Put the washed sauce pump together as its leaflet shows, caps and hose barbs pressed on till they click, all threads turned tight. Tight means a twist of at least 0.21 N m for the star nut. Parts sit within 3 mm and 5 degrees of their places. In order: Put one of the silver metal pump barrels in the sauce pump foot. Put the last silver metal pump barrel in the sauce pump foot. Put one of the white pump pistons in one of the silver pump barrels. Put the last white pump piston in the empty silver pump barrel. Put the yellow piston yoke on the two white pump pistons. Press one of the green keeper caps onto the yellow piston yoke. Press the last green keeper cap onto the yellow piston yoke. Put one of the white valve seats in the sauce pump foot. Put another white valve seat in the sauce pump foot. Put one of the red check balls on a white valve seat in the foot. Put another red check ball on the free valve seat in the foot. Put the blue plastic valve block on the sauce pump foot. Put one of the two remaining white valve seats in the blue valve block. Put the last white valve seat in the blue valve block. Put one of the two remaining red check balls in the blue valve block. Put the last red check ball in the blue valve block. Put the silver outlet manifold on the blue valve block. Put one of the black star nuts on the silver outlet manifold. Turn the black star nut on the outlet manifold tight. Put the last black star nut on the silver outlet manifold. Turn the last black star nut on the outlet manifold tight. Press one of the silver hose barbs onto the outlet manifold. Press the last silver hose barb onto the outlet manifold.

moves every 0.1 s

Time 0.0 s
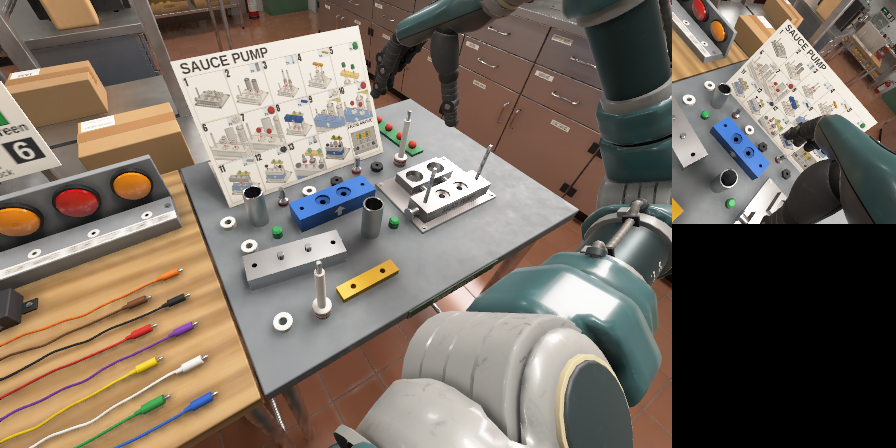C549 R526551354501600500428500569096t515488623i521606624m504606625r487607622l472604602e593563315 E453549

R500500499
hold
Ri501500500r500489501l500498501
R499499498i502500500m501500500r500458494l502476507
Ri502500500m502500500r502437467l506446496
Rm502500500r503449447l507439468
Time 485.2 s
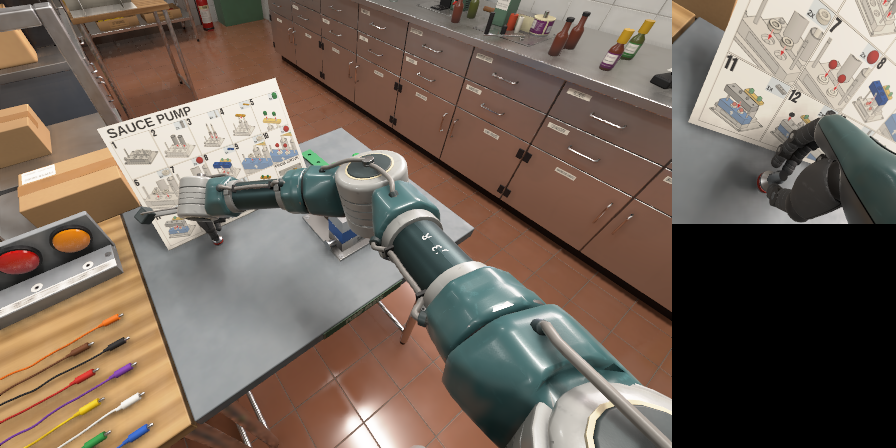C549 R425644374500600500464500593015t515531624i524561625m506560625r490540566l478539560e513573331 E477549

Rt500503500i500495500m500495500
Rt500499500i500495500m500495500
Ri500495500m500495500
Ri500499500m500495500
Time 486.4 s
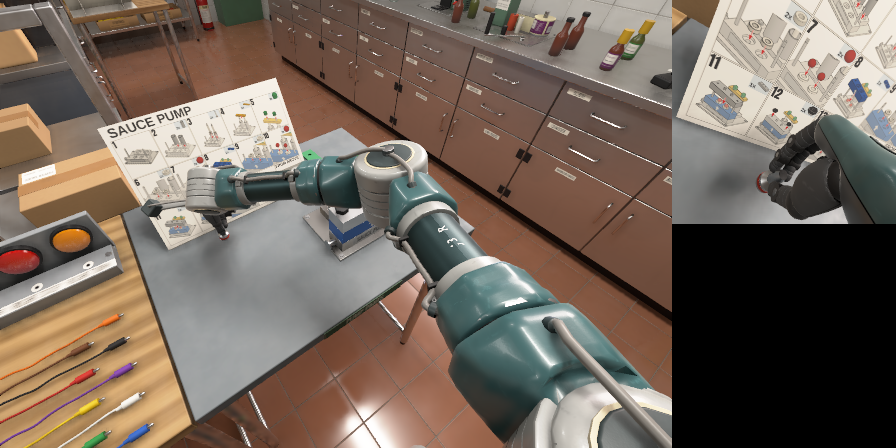C549 R432639375500600500464500593006t515533624i524555626m507553625r491540561l479540555e519570333 E477549

R544475503t501508498m499496499l500500498e545484509
R548475502t501509498i498494498r499501497l500501498e546482507
R549475503t501510497i498494498l500501498
R549475503t502511497i498492498m500497499l500501498
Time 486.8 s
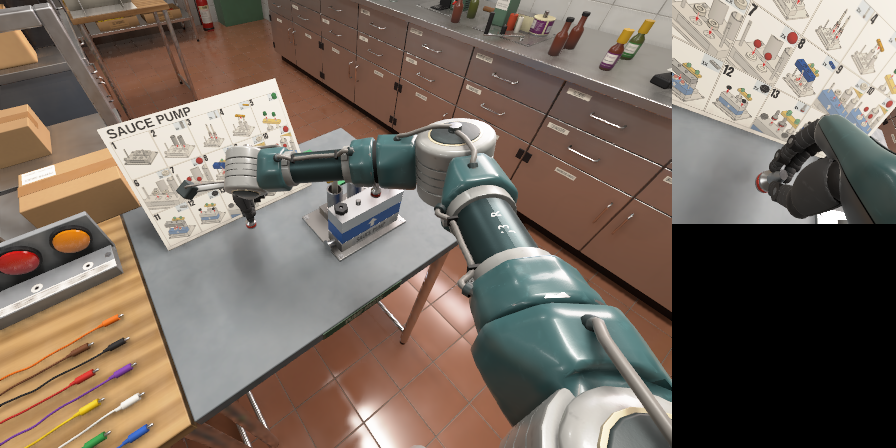C549 R449630376499600500464500593005t515533624i524555626m506552625r490541558l478541553e539564335 E477549

R549476503500500499500r500501499l500501498
R549475503e546484494
R549476502e546483491
R550476503r500501499
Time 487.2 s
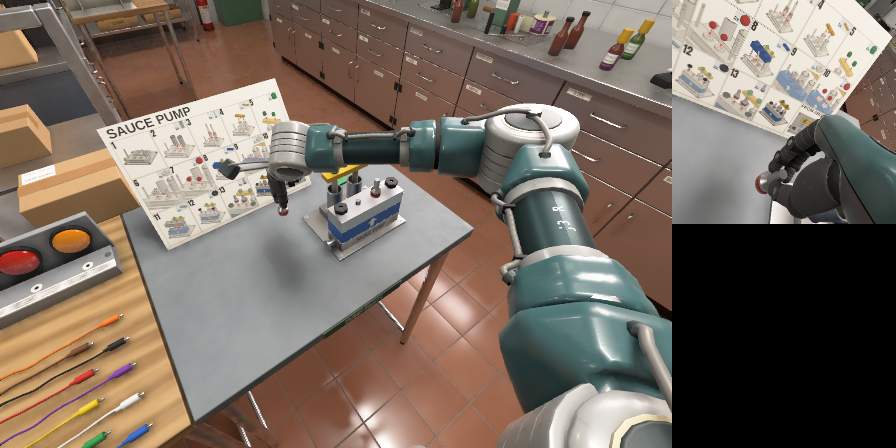C549 R471620377500600500464500593004t515534624i524555626m506551625r490542557l478542551e558557333 E477549

R550476502500499500500
R550476503
R549476503
R549477503e539491478
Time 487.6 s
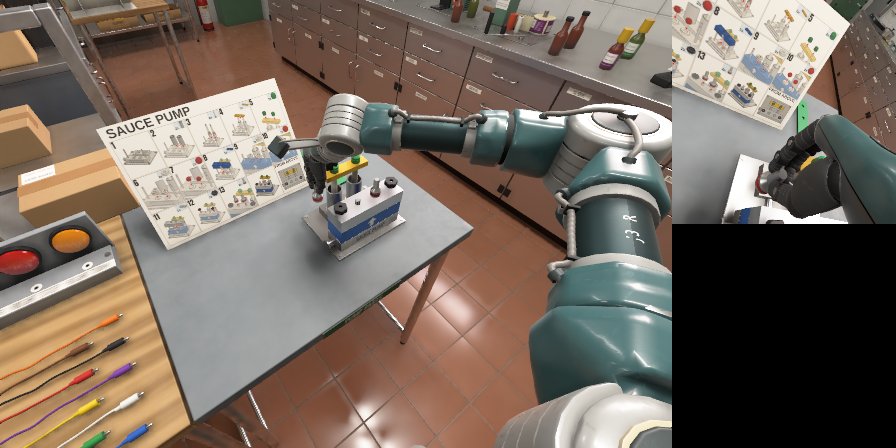C549 R489611379500600500464500593004t515534624i524555626m506551625r490542556l478542551e576554325 E477549

R548480502e536490477
R546485502
R539495501501500500500
R531503501
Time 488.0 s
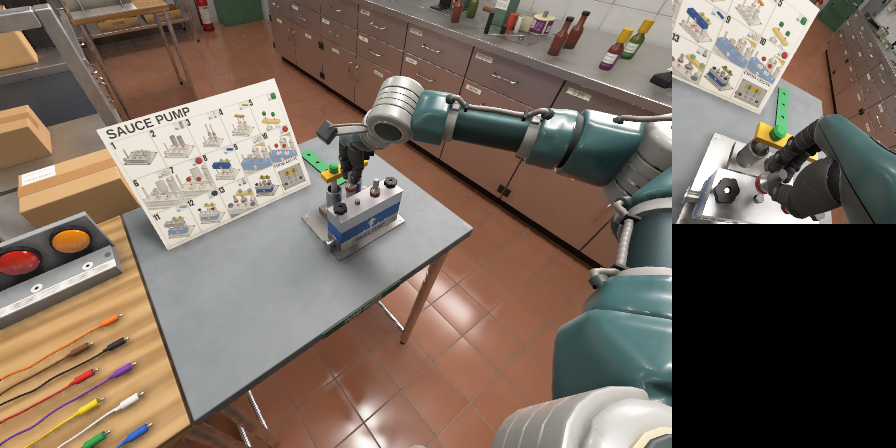C549 R509606380499600500464500593004t515534624i524555626m506551625r490542556l478542551e589552316 E477549

R518510500i498491496r500501499
R508511500
R501507499
hold
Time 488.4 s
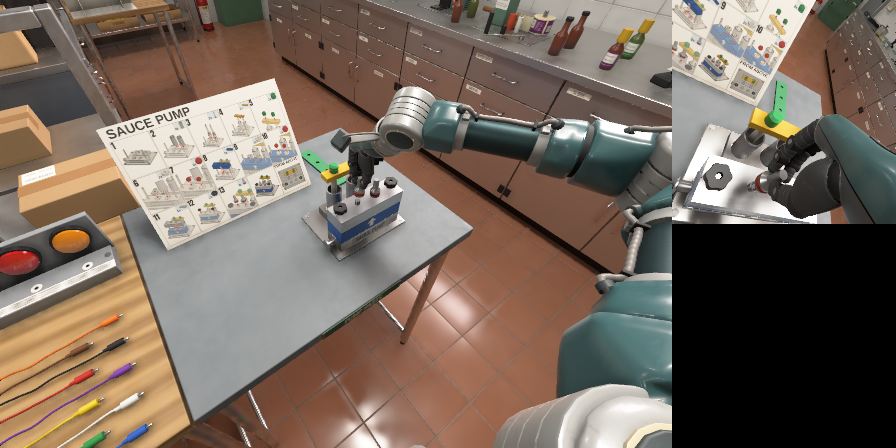C549 R512610381500600500464500593004t515534624i525554626m506551625r490543556l478542551e593553313 E477549

hold
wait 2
R499500498
R499501497501500499500
R498502496
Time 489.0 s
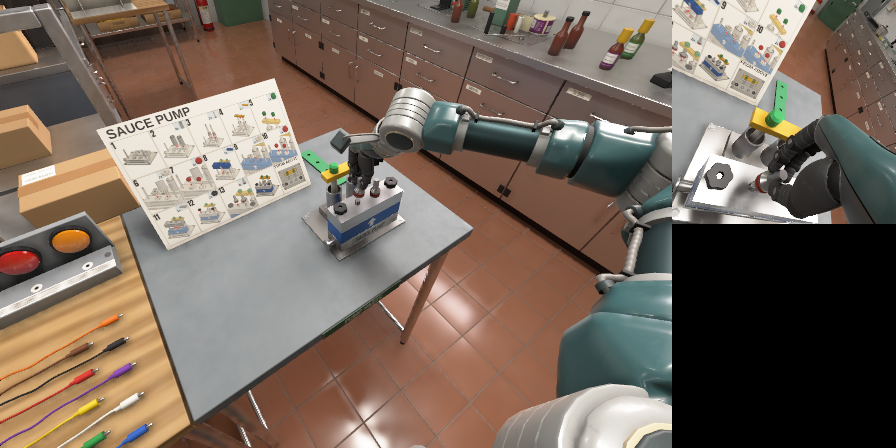C549 R512610381500600500464500593004t515534624i525554626m506551625r490543556l478542551e593553314 E477549

R498502496502500500500
R498502496502500500500
R499502496t503511497m500498500
R499502496501500500500
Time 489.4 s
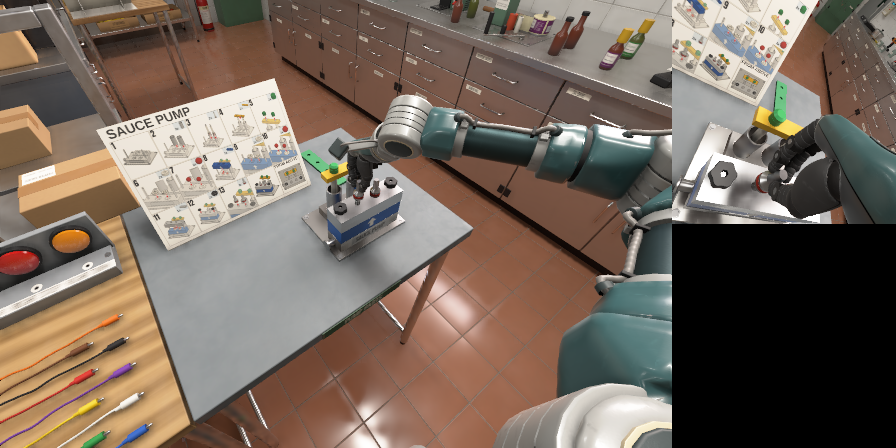C549 R512611380500600503464498593004t515534624i525554626m506552625r490543556l478542551e593554313 E477549

R499503497
R499502498
R499502499
R499502499
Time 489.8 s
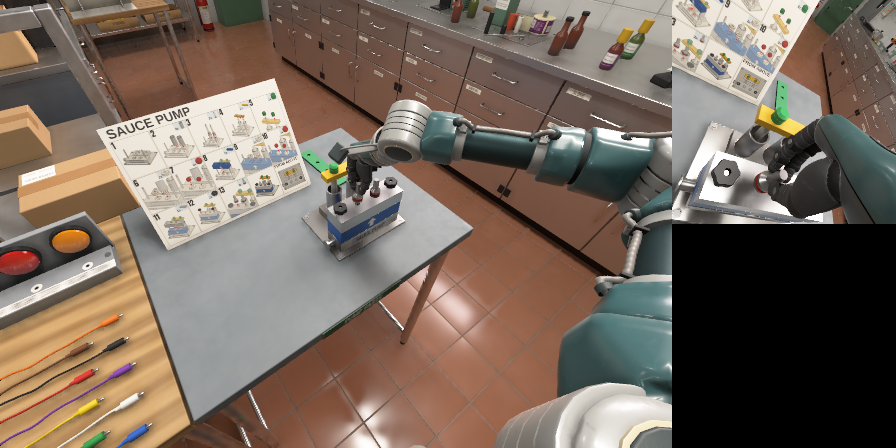C549 R512613379500600503463497593004t515534624i525554626m506552626r490543556l478542551e593554313 E477549

R500502499
R500502498
R499503498
R499504498
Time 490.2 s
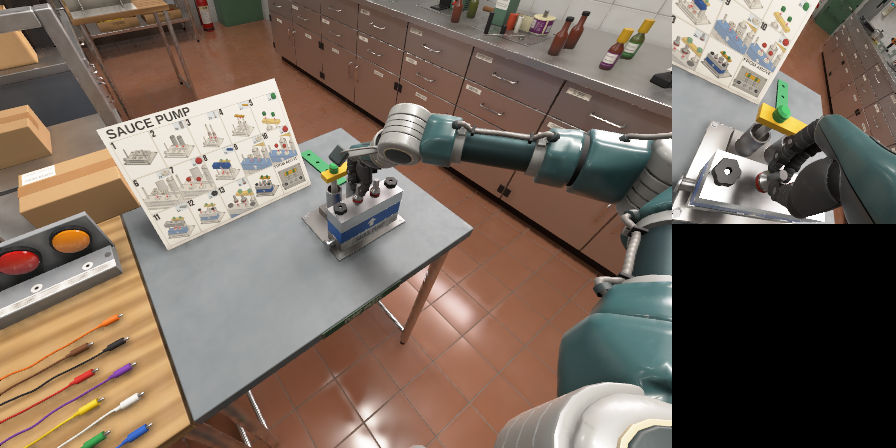C549 R512614379500600503464497593004t515533624i525554626m506552626r490543556l478542551e593554313 E477549

R499504499
R499504499
R499503498
R500502498
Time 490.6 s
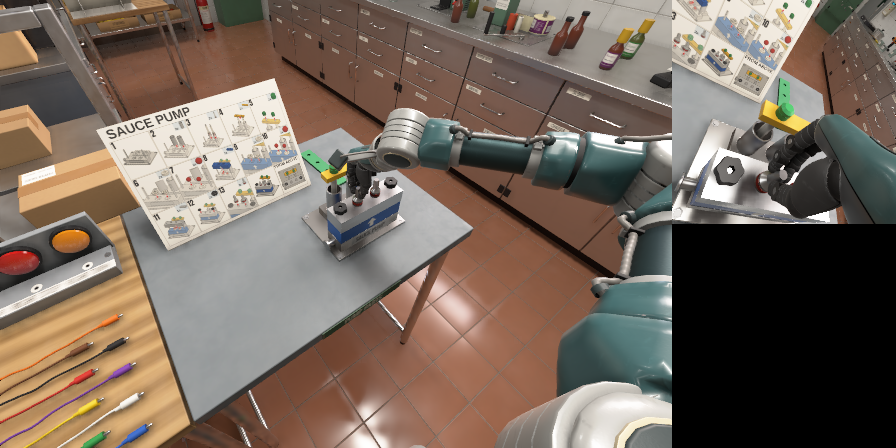C549 R512616379500600503463497593004t515533624i525554626m506551626r490543556l478542551e593555313 E477549

R500501498
hold
hold
R500499499
hold
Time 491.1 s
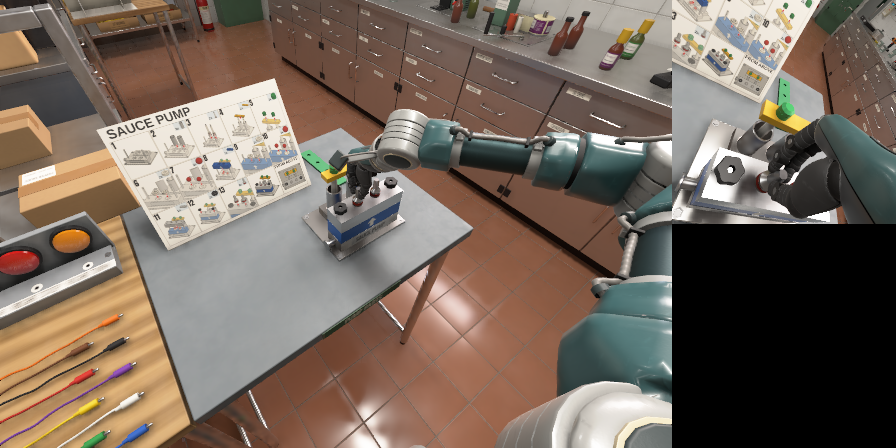C549 R512616379500600503463497593004t515534624i525554626m506551626r490543556l478542551e593555314 E477549

hold
hold
hold
hold
Rt504518494i496488495m500495497r500500501
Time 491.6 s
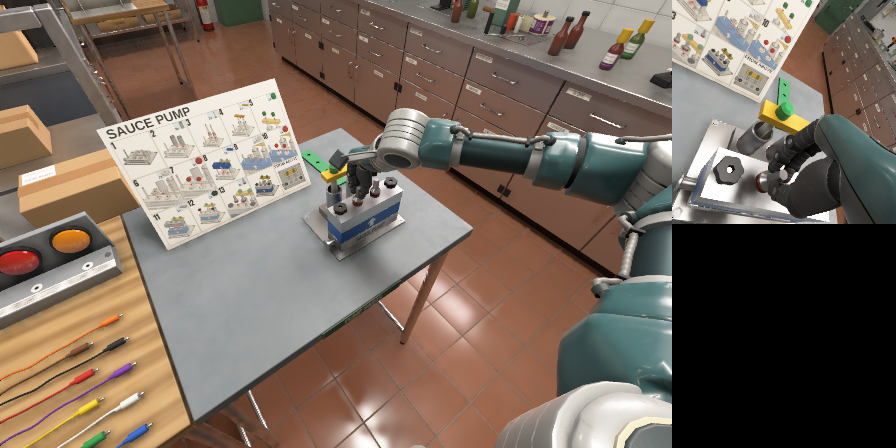C549 R512616379500600503463497593004t515534624i525554626m506551626r490543556l478542551e593555313 E477549

Rt505526489i495484492m499491494
R499500498t505527488i495483492
R500501498t505528489i496481492m499491496
R500502498t505526489r499500499
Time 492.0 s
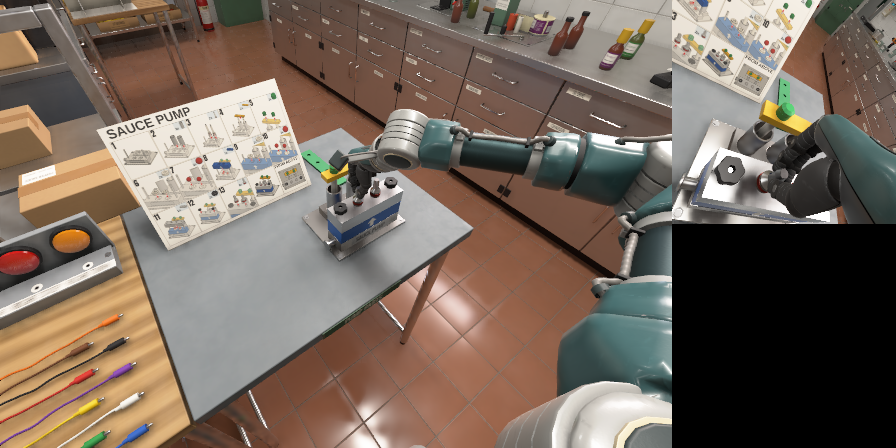C549 R512616379500600503463497593002t517535624i520557626m505549624r490543556l478542551e593555313 E477549

R501504499t503526489i500478491m500494497
R501505499500501499500
R501507499t497526489i502478491m500499499
R500509499t496526489i500477490
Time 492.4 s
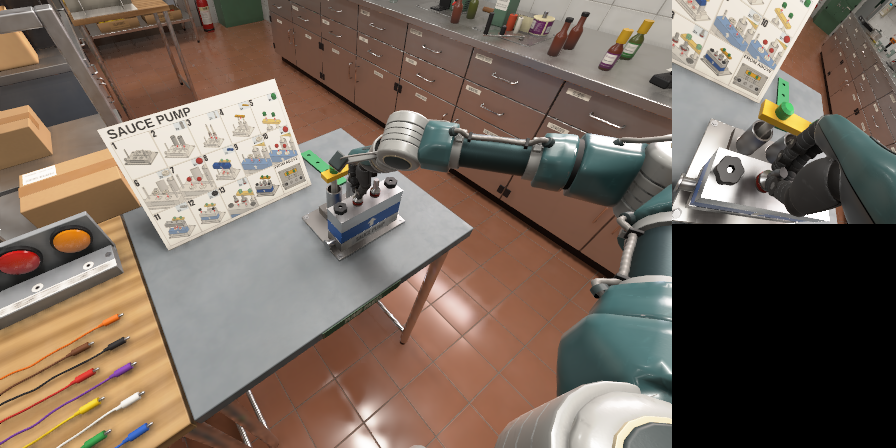C549 R512616380500600504464496593001t520536624i522557627m505547623r489543556l478542551e593555314 E477549

R501510498
R502512498
R502514499t497525490
R502515499t500525489i497481492m500493495
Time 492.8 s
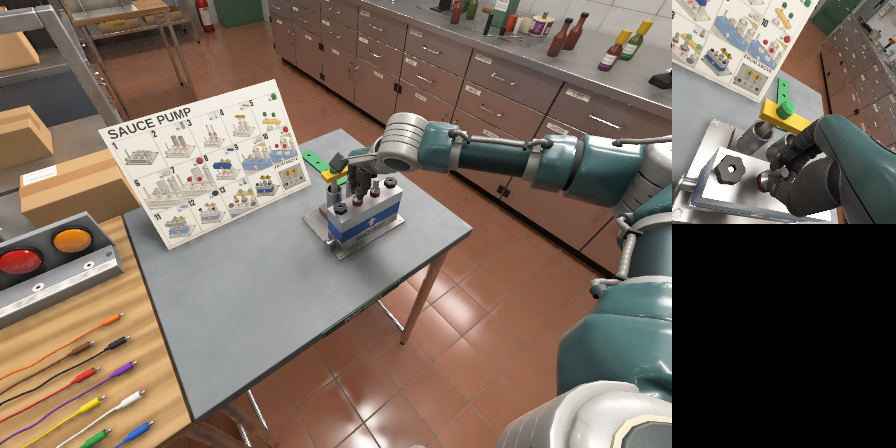C549 R512617380499600504464496593001t518536624i523557627m505546623r489543556l478542551e593556315 E477549

R502517499499500499500
R502518500
R501515499
R499500500499500499500
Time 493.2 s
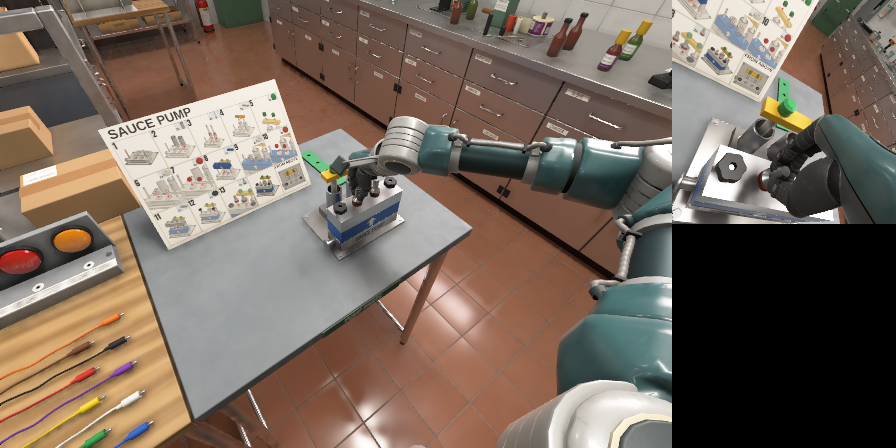C549 R512618381499600505464495593000t517536624i522556626m506542619r489543556l478542551e593556315 E477549

hold
R499501500
Ri498484493m499499500
hold
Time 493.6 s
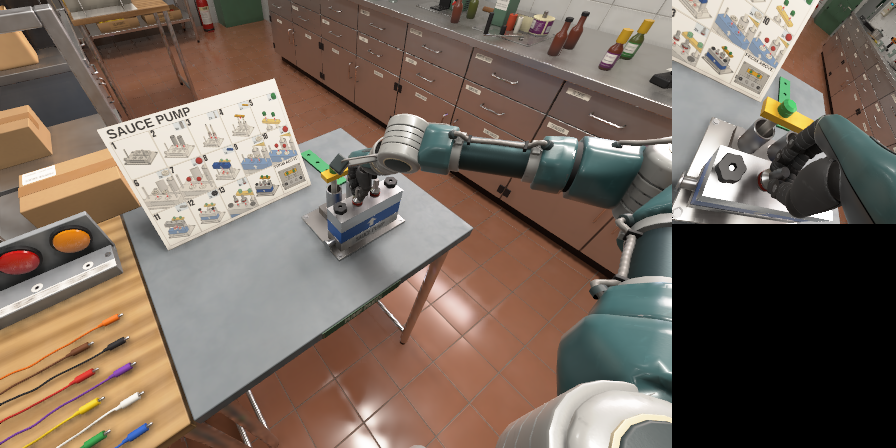C549 R512618380499600504464497593000t516535624i523556626m505541619r489543556l478542551e593556314 E477549

hold
R500499499500500500500
hold
hold
hold
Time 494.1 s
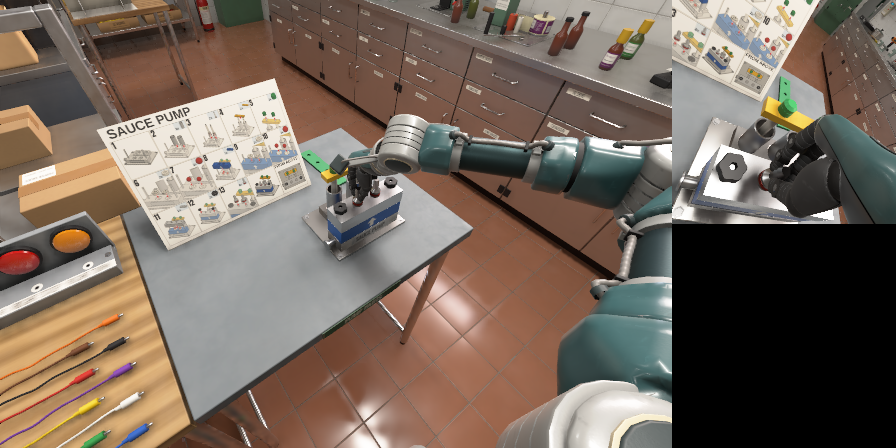C549 R512618379499600503464497593000t516536624i523556626m505541619r489543556l478542551e593556313 E477549

R499499498
hold
hold
Rt503525489i497482492m500499499
Rt502519493i498486495
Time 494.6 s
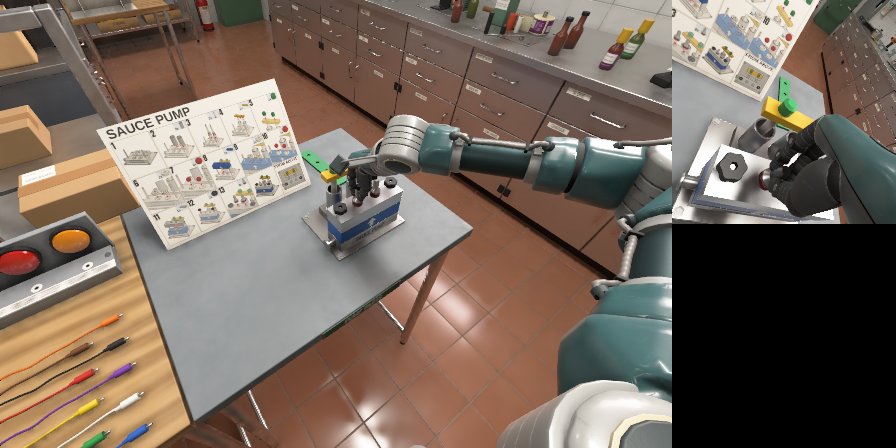C549 R512618379499600504464496593000t516536624i524556626m505541619r489543556l478542551e593556313 E477549

Rt501507498i499495499m500499500
Rt500499500i499501500m500501501
Rt500498500i499502500m500502501
Ri499502499m500503500
Rt500498500i499502500m500504501
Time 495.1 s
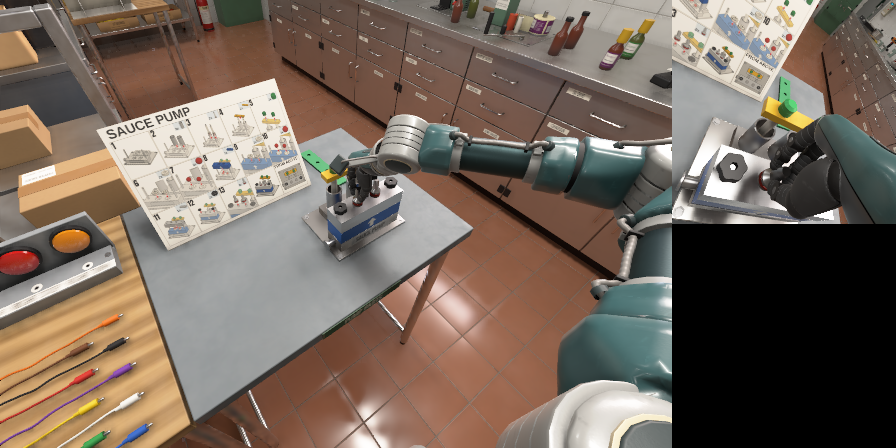C549 R512618379499600503464497593002t516534624i523559626m505542620r489543556l478542551e593556313 E477549

Rt500495500i500507500m499510502r500499501l500499501
Rt499491500i500508500m499518504r500499502
Rt499494500i500506499m500523504r500498506l501498505
Rt499499500i500502499m502517503r500499504l501499504
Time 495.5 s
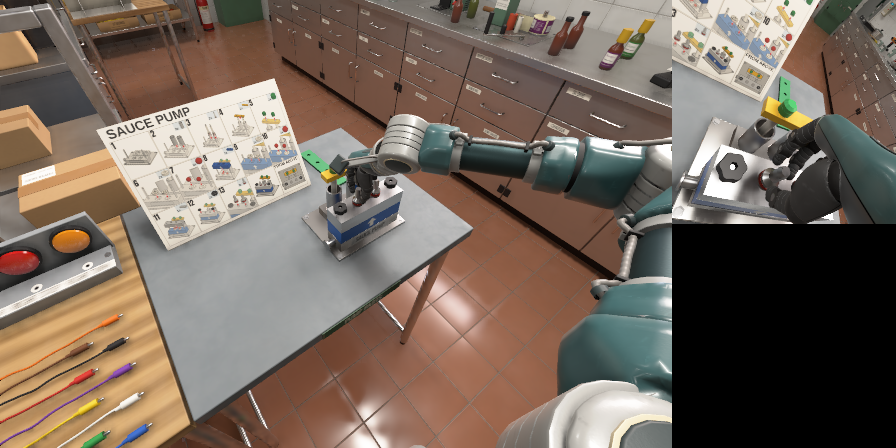C549 R512617379499600503464497593022t515526624i523566626m504560623r490541558l478540553e593556313 E477549

Rm502506501
Rm502499501r501498503l501499503
R500499499r501498503
R501493499500500499500r500499503
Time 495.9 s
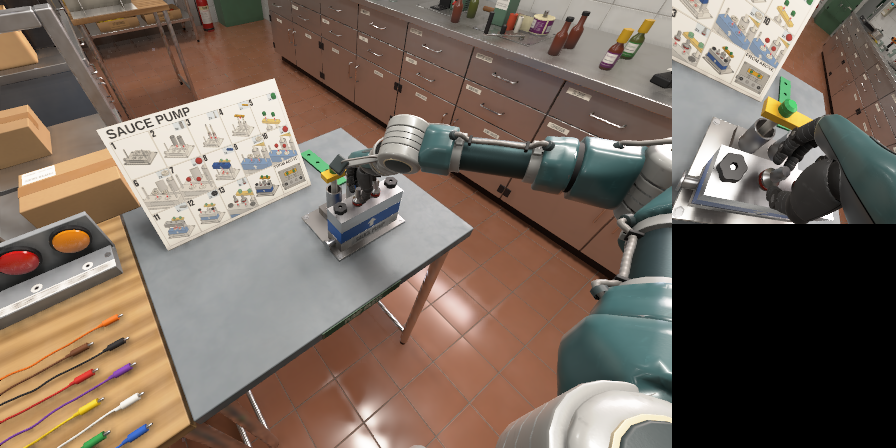C549 R512617379499600503464497593023t515528624i523566625m506566625r490539563l479539557e593556313 E477549

R503485500l500500502
R508475500r500501502
R516469500
R529470501
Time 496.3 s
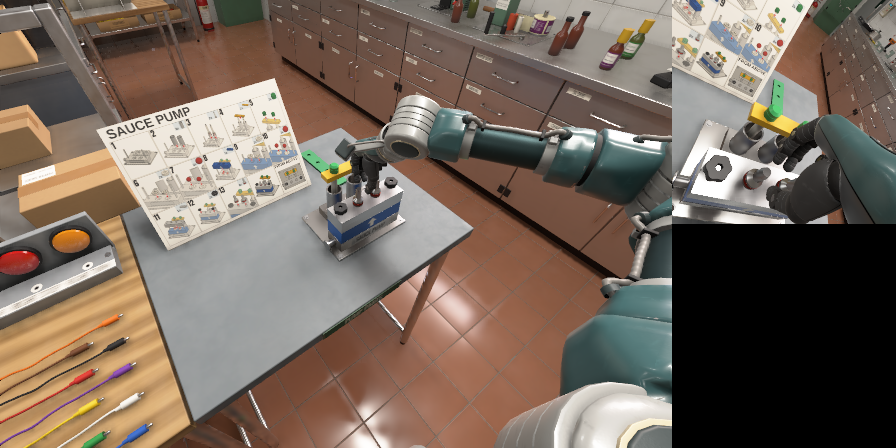C549 R516609379500600504464497593023t515528624i523566625m506565625r490540565l479539559e596554311 E477549

R539476502
R543484503
R541491503500500501500
R535496503
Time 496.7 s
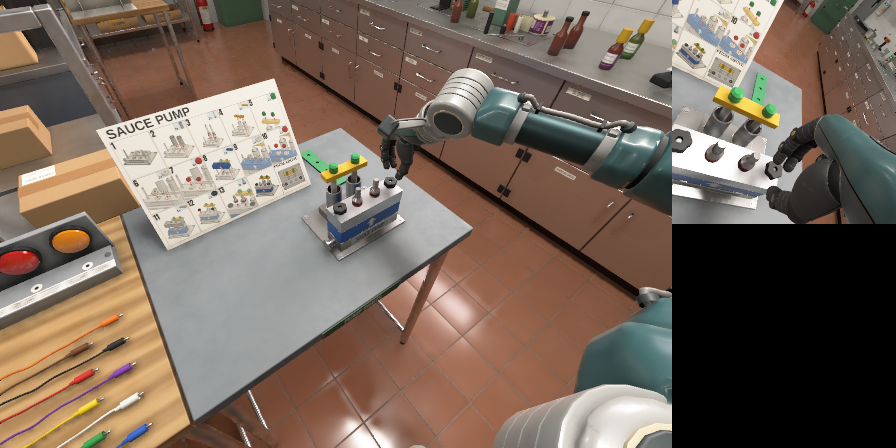C549 R532602381500600503464497593023t515528624i523566625m506565625r490540566l479539559e603553301 E477549

R529499502
R520499501
R513499500
R506499499
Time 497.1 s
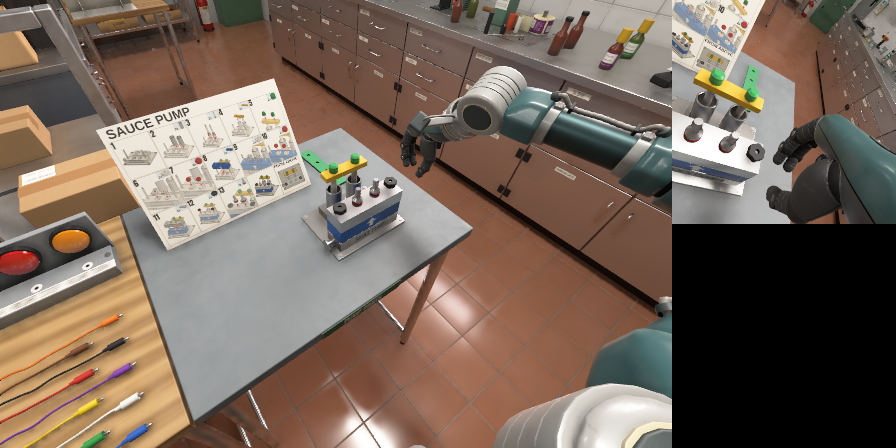C549 R540602382499600503464497593023t515528624i523566625m506565625r490540566l479539559e607554297 E477549

hold
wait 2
Rt500499500i501502500m500501500
Rt500490502i501511502m500507501r500499505l500500501
Rt500476502i499522502m499520502r499502527l502496512
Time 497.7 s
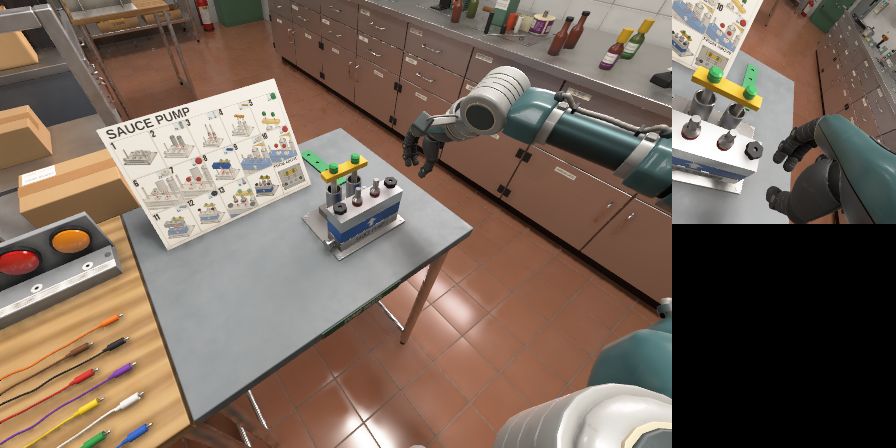C549 R542602382499600503464497593024t515527624i524567625m506566625r490540566l479539559e607554296 E477549

Rt500468500i498532499m498527502r496527550l499510539
Rt500470497i497528497m498528500r496556549l494543547
Rm498522498r497556528l491565528
Rr501540506l494555504
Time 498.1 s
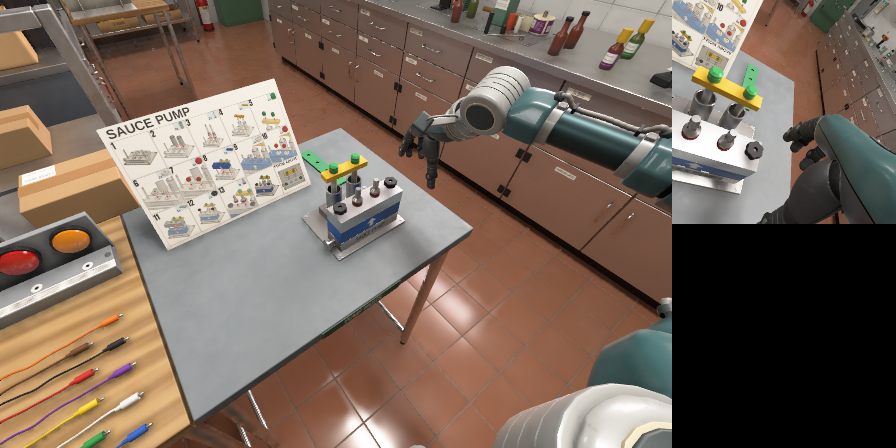C549 R542602382499600503464497593096t515491624i521605625m504600627r486587624l474576610e607554296 E477549

Rr501519498l499523495
Rm500502499r501510498l501507497
Rl500503499
Rl500502499
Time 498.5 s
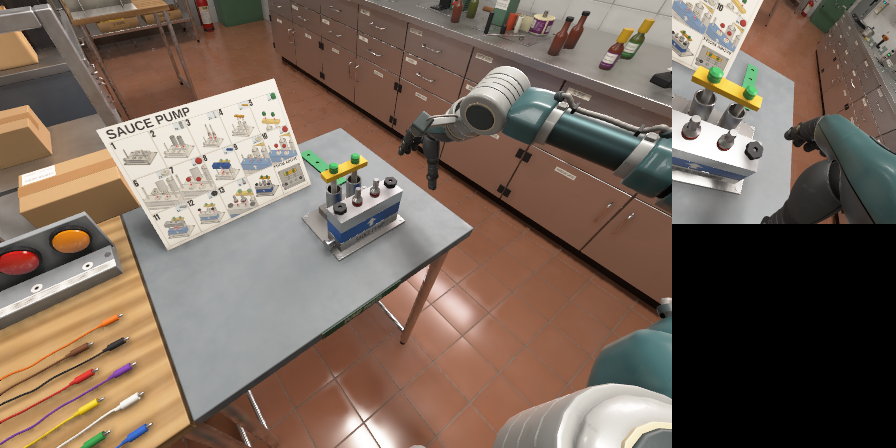C549 R542602382499600503464497593096t515488623i521606624m504606625r487607622l472602603e607554296 E477549

Rl500502499
Rl500502499
hold
hold
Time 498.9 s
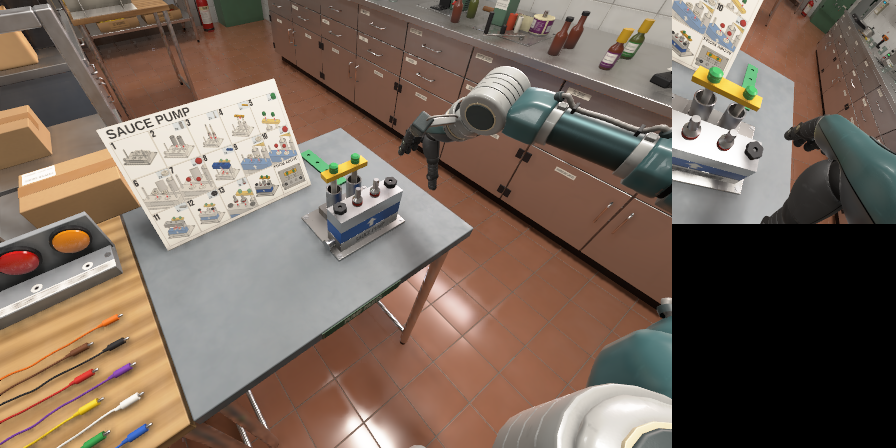C549 R542602382499600503464497593096t515488623i521606624m504606625r488607622l472604602e607554296 E477549

hold
hold
hold
hold
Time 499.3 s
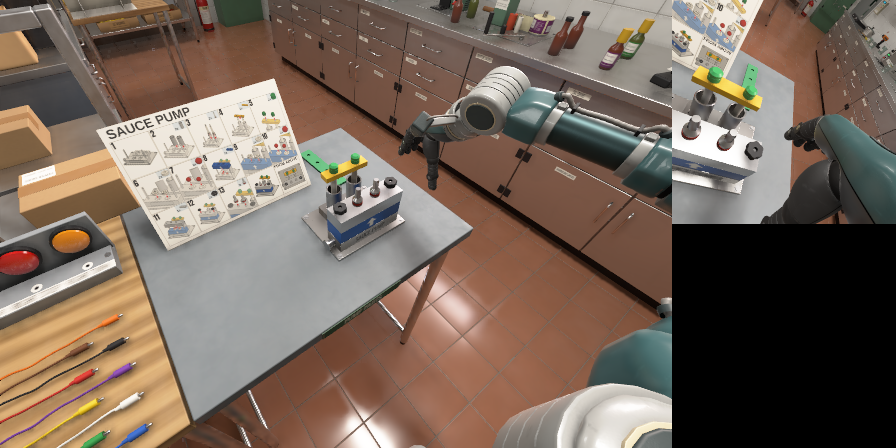C549 R542602382499600503464497593096t515488623i521606624m504606625r488607622l472605602e607554296 E477549

hold
